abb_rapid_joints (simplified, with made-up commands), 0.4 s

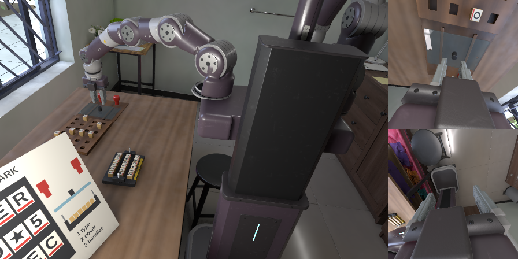R joints -5 -4 20 130 0 34 4, 307 -167 279, 0 0 -100, 0 -100 0, 94. L joints 65 69 21 37 10 51 104, 321 679 69, 14 -2 -99, 8 100 -1, 32. Torso joints 783. Base. Camera -739 223 661, 84 1 -54, 8 -99 10
T_ROB_R: MoveAbsJ [-4.6,-4.0,20.3,129.7,0.2,34.0,4.4], v10, fine, tool0;
T_ROB_R: g_MoveTo 94.0;
T_ROB_L: MoveAbsJ [65.2,69.1,21.4,36.5,10.3,51.1,103.6], v10, fine, tool0;
T_ROB_L: g_MoveTo 32.3;
Set_torso [783.2];
Set_base [0.0,0.0,0.0];

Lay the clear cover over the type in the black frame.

T_ROB_R: MoveAbsJ [-4.6,-4.0,20.3,129.7,0.1,34.0,4.6], v10, fine, tool0;
T_ROB_L: MoveAbsJ [65.2,70.3,21.1,35.8,10.6,50.5,103.5], v20, fine, tool0;
Set_base [0.0,0.2,0.0];
